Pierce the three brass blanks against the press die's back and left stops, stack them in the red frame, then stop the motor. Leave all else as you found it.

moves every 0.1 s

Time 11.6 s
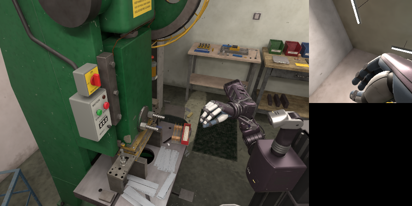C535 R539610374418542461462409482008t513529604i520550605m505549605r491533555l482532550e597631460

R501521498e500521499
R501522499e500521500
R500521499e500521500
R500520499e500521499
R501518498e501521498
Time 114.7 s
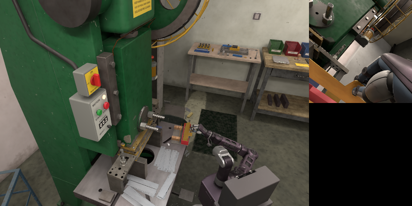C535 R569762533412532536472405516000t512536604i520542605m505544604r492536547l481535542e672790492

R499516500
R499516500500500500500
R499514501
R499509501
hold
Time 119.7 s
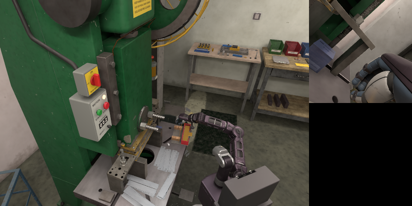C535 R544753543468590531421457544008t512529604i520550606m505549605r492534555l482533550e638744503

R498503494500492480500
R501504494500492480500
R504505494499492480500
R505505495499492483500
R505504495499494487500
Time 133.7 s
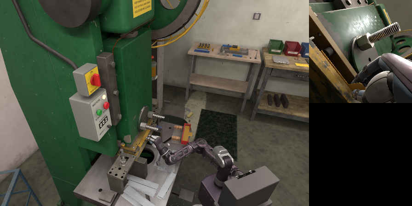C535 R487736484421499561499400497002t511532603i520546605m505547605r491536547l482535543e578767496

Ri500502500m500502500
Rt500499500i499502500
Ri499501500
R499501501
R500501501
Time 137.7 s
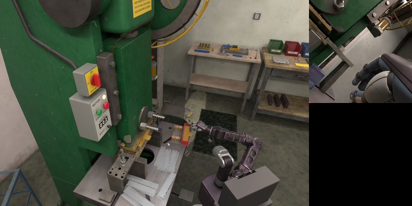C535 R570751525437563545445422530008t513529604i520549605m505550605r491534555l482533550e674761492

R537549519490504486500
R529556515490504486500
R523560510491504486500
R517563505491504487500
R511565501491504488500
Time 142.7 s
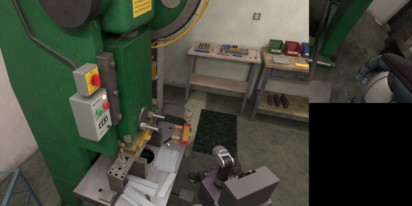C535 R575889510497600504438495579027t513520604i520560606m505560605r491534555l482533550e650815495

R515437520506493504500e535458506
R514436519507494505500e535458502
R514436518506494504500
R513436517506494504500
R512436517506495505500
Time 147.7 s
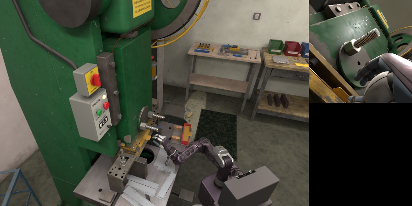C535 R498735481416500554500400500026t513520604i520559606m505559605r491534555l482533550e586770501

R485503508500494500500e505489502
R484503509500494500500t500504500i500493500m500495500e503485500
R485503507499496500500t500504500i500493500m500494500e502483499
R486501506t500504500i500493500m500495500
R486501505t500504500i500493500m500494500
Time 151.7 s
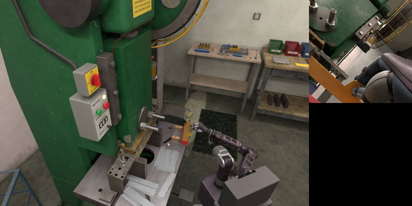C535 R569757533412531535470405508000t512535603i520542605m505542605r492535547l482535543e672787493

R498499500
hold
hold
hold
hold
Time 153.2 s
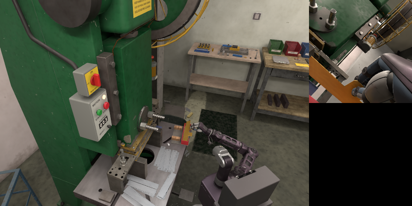C535 R569757533412531535470405508000t512535603i520542605m505542605r492535547l482535543e672787493

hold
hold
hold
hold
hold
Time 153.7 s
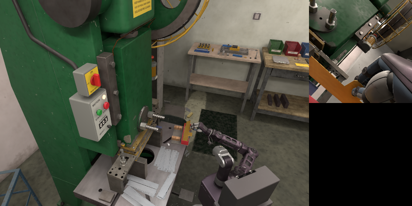C535 R569757533412531535470405508000t512535603i520542605m505542605r492535547l482535543e672787493

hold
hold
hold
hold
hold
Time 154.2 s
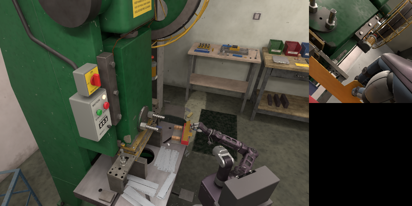C535 R569757533412531535470405508000t512535603i520542605m505542605r492535547l482535543e672787493

Rt506532480r499501500
hold
R499501500
R500506500
R501513500499499500500
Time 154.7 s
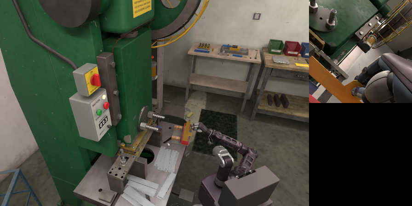C535 R569758533412531535470405508000t513535603i520542605m505542605r491536547l482535543e672788493

R500516500
R499515500
R499514500
R499513500
R499513500
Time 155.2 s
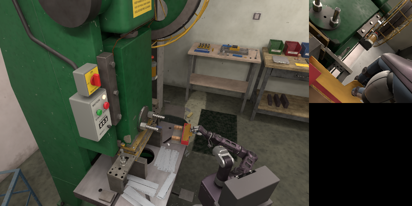C535 R570766533411531534470405508000t513535603i520542605m505542605r491536547l482535543e672795491

R498513500
R498509501
R499505501
R499502501
hold
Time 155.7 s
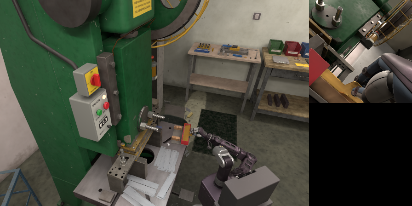C535 R569769533411531534470405508000t513535604i520542605m505542605r491536547l482535543e671798490

hold
hold
hold
hold
hold
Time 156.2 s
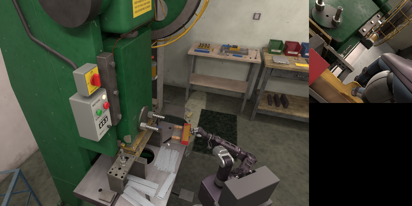C535 R569769533411531534470405508000t513535604i520542605m505542605r491536547l482535543e671798490

hold
Rt502519491i497490495m499490494
Rt500502500i500499500m500499500
Rt500498500i500502500m500502500
Rt500497500i500504500m501504500
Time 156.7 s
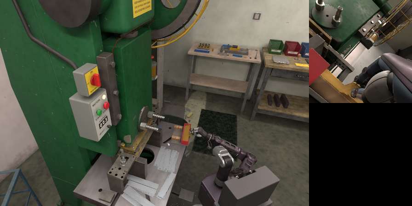C535 R569770533411531534470405508000t513532604i520543605m505543605r491536547l482535543e671798490

Rt500497499i500504499m500504499
Ri500503500m500503500
hold
hold
hold
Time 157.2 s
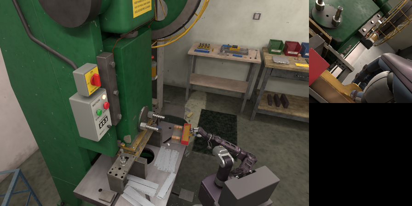C535 R569769533411531534470405508004t513530603i520547605m505547605r491536547l482535543e672798490

hold
hold
R499500500
R502500499t501499501
R507501498
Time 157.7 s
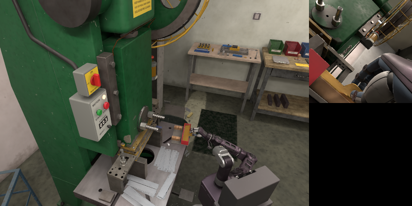C535 R570769533411531534470405508005t513529604i520547605m505547605r491536547l482535543e672798490

R510501498
R509502498
R508503498
R507505498t500501499
R505501499499500501500t499501500i500502500m500502500r500498502l500500501
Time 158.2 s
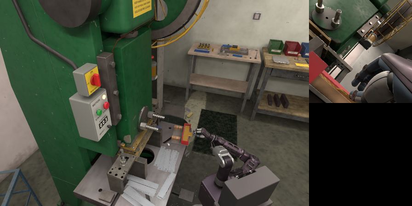C535 R575771531411531534470405508005t514529604i520547605m505547605r491536547l482535543e676799486

R503493500498501504500r500499503l500498505
R496480502497502507500i500502500m500502500r500498506l500499503
R485466504495502511500
R476455504493501513500i500501500r500500502l501499502
R472452501492501512500r500500502l501499503
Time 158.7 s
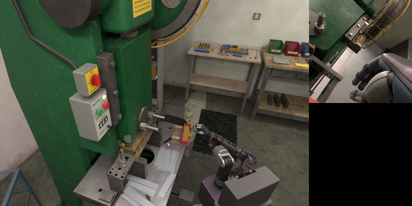C535 R571757532408520534485402516007t513530604i520549605m505549605r491534553l482533547e670799491

R471452497493500509500e475474526
R471454494495500506500
R472454491495500504500r500500501l500500501
R470455487496500502500
R470457483497500499500
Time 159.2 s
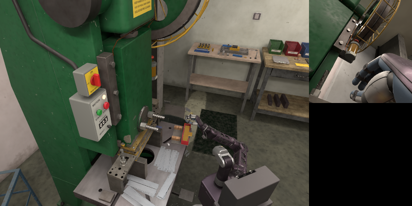C535 R556731528406513532496404526007t513529604i520550605m505549605r491534555l482532550e655782504

R470458480497500497500r500500501
R471459477498502495500e478446504
R470460474499504492500
R471462471500505490500
R472463470501507489500
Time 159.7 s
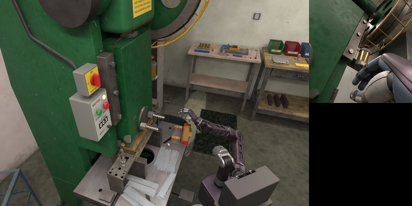C535 R540709515410525536486406530007t513529604i520550605m505549605r491534556l482532550e641753506

R473463469502510488500
R475464470503512487500
R479465472504513488500
R484469476504513490500e478454467
R489475482504512492500
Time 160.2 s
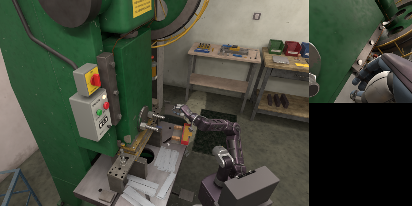C535 R529691501427540555472409529007t513530604i520550605m505549605r491534556l482532550e624724493

R492482488503509495500
R495490494502505497500
R497496498
hold
hold
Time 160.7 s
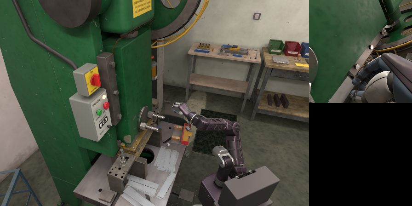C535 R528685497435542563470409529007t513530604i520550605m505549605r491534556l482532550e620718486

hold
hold
hold
hold
hold
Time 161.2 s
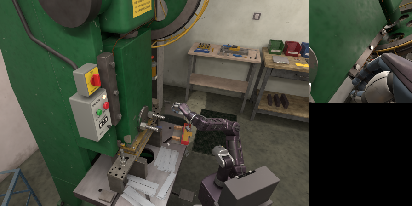C535 R528685497434542563470409529007t513530604i520550605m505549605r491534556l482532550e620718486

hold
hold
hold
hold
R498500501
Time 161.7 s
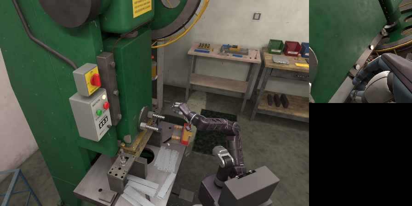C535 R528685497434542563470409529007t513530604i520550605m505549605r491534556l482532550e620718486

R498496501e503494499
R499491501e503488499
R499486501e503484500
R498482501e502481500
R498477501e501479499
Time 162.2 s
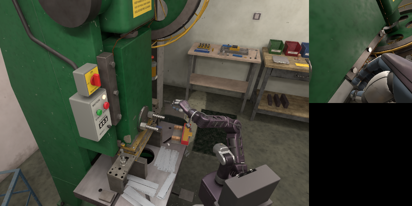C535 R528679498434542563470409529007t513530604i520550605m505549605r491534556l482532550e620711486

R499476500e501478499
R499478500e502478499
R498480501e502479500
R498481501e502479500
R498480501e502479500
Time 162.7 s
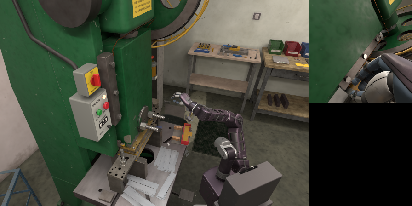C535 R528667497434542563470409529007t513530604i520550605m505549605r491534556l482532550e620700486

R499479500e502479500
R498481500e502479500
R498480501e502479500
R498480501e503479500
R499482501e503480501
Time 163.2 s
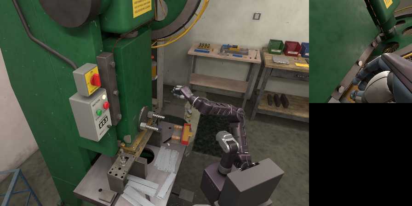C535 R528655497434542563470409529007t513530604i520550605m505549605r491534556l482532550e620689485

R499481501e503480500
R498481501e502480500
R498482500e502480500
R498481501e503480500
R498480501e503480500
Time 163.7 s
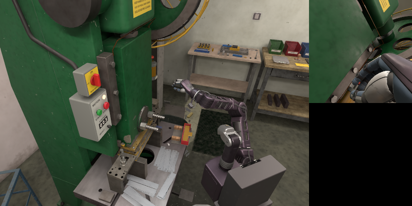C535 R528645497434542563470409529007t513530604i520550605m505549605r491534556l482532550e620678486

R498481501e503479500
R498482501e503480501
R499481501e503480501
R498480501e503479500
R498480501e503479500
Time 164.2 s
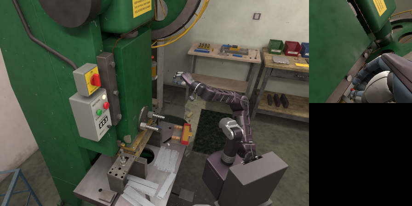C535 R528634498434542563470409529007t513530604i520550605m505549605r491534556l482532550e620667486

R498481500e503479500
R498483500e503480501
R498487501e504481502
R498493501e504488502
hold
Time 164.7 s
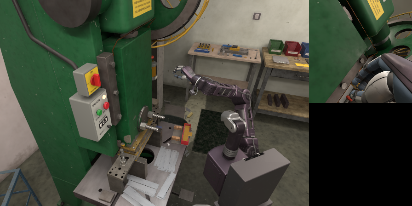C535 R528626497434542563470409529007t513530604i520550605m505549605r491534556l482532550e620657486

hold
R499499501
hold
R498500501
hold
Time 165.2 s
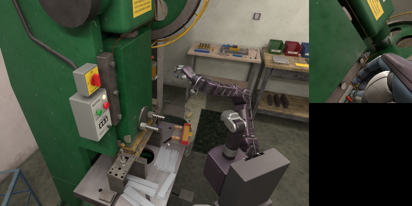C535 R528625497434542563470409529007t513530604i520550605m505549605r491534556l482532550e620657486

hold
hold
hold
B500500501
B500501507
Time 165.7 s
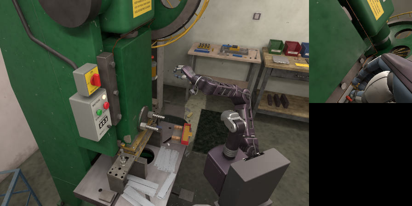C535 R528625497434542563470409529007t513530604i520550605m505549605r491534556l482532550e620657486

B499501517
B498502530
B498503542
B497504553
B496504561
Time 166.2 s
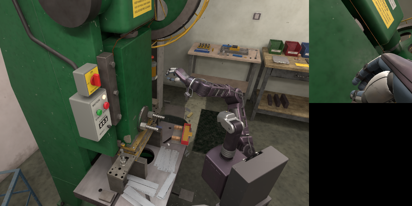C535 R515626488427542554466409525007t513530604i520550605m505549605r491534556l482532550e609657488

B496505569
B496505573
B496506576
B495506578
B496505577
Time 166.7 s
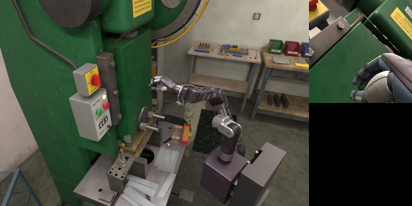C535 R493626460415542532461409515007t513530604i520550605m505549605r491534556l482532550e584657486

B496505573
B496505567
B497504560
B498503550
B498503539
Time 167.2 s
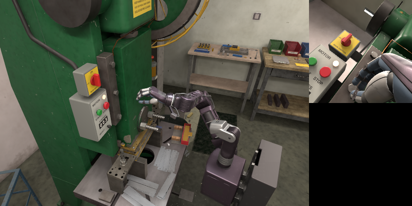C535 R481625432410542511458409505007t513530604i520550605m505549605r491534556l482532550e563657479

B498502528
B499501516
hold
hold
hold
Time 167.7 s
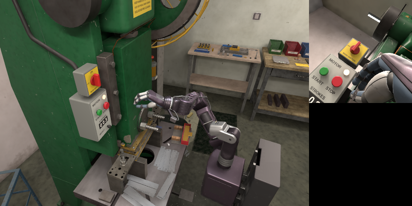C535 R479625425409542506458409503007t513530604i520550605m505549605r491534556l482532550e558657477

hold
hold
hold
hold
hold
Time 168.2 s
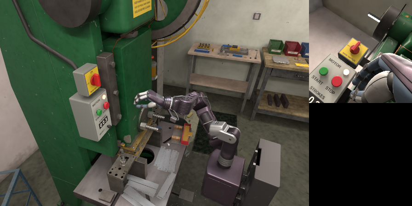C535 R479625425409542506458409503007t513530604i520550605m505549605r491534556l482532550e558657477

hold
hold
hold
hold
hold
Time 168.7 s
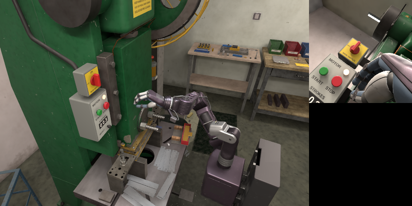C535 R479625425409542506458409503007t513530604i520550605m505549605r491534556l482532550e558657477

hold
R489502493500501501500
R478504488500502503500
R467505485501503504500
R463505486501504504500
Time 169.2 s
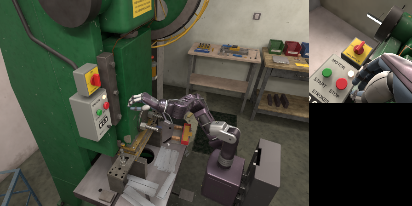C535 R471627422408539508461408503007t513530604i520550605m505549605r491534556l482532550e552658471

R461505490501505505500
R463504495501505506500e479507478
R470502500501503505500
R479500503500502504500
R485500505
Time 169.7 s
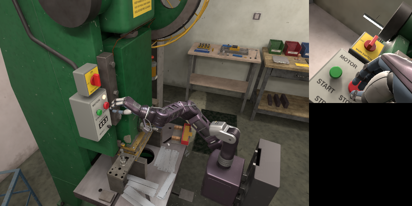C535 R453628421406531515469405505007t513530604i520550605m505549605r491534556l482532550e542662462

R487500504
R487500504
R487500505
R488502504m500504503
Rm501507504
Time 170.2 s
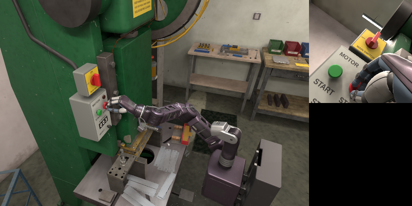C535 R449627422406530515470405505003t513530604i519546604m505544602r491534556l482532550e539664460

Ri501505502m501509505
Ri501506502m501510505
Rm501511505
Ri501507502m501512505
Ri501508503m501513506
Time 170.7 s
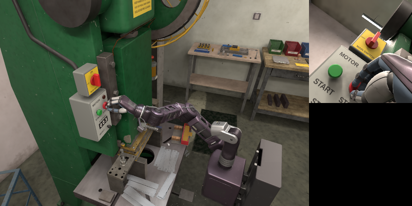C535 R449627422406530515471405505003t513530604i520546604m505544603r491534556l482532550e539664460

Rm501514506
R498503501500500497500t500489500i501520502m501527505
R510503497500500495500t500484500i501524501m501532503e510491505
R525502494499499493500i500527499m500535501e517486509
R539501492498498490500i499518498m500529499e523484512
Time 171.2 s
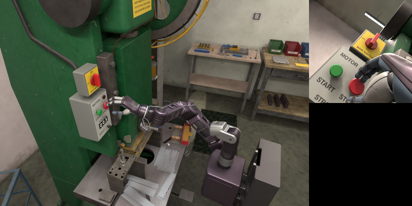C535 R454628421408535515465406505041t512517604i520569606m506572606r491534556l482532550e543661462

R550501490499497489500i499500499m500502499e527483513
R554501492499498490500i500492500m500487500e535479512
R547502495499498491500i500490500m500484500e539477509
R536503498499498492500i500495500e533483507
R524503499500499494500m500496500e521491505
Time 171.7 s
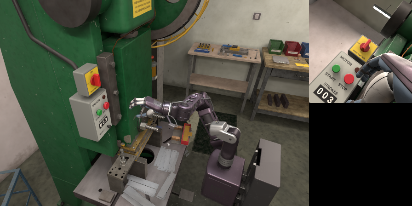C535 R479630418414550510450414506040t512513604i520566605m506567605r491534556l482532550e560651468

hold
R502500499500500499500
hold
hold
hold
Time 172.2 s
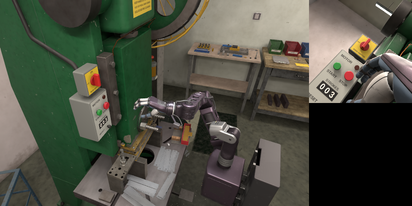C535 R482630418416553510448415506039t513514604i519566605m506566605r491534556l482532550e563650469

hold
R500499498
hold
hold
hold
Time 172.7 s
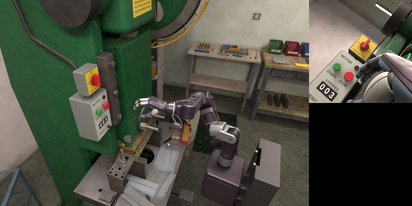C535 R482630418416553510448415506039t513514604i519566605m506566605r491534556l482532550e563650468

R500500499
hold
hold
hold
hold
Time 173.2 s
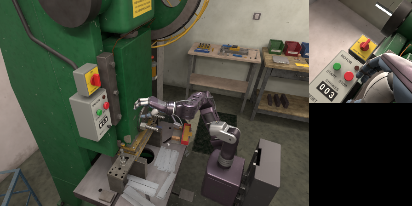C535 R482630418416553510448415506039t513514604i519566605m506566605r491534556l482532550e563650468

hold
hold
hold
hold
hold
